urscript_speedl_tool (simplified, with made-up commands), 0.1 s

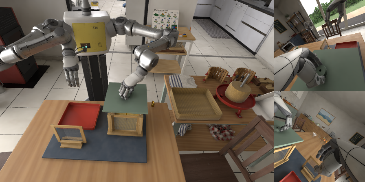R -302 534 651, 8 95 -31, 26 -32 -91, 24, tips 15 30 135, 25 71 135, 6 71 135, -11 71 131. L -23 582 633, -10 99 3, 74 5 67, 33, tips 15 -27 134, 25 -76 135, 7 -76 135, -11 -71 131. Base. Camera 859, 4 66 75, 100 -6 0

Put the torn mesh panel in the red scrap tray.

right: speedl(in_tool([0.156, -0.004, 0.020, 0.16, 0.02, 0.13]), a=5)
right: rq_move(196)
right: set_thumb([0.000, 0.000, 0.000])
right: set_index([0.000, 0.000, 0.000])
right: set_middle([0.000, 0.000, 0.000])
right: set_ring([0.000, 0.000, 0.000])
left: speedl(in_tool([-0.083, -0.013, -0.004, 0.00, 0.00, 0.00]), a=5)
left: rq_move(210)
left: set_thumb([0.000, 0.000, 0.000])
left: set_index([0.000, 0.000, 0.000])
left: set_middle([0.000, 0.000, 0.000])
left: set_ring([0.000, 0.000, 0.000])
set_base([0.000, 0.000, 0.00])
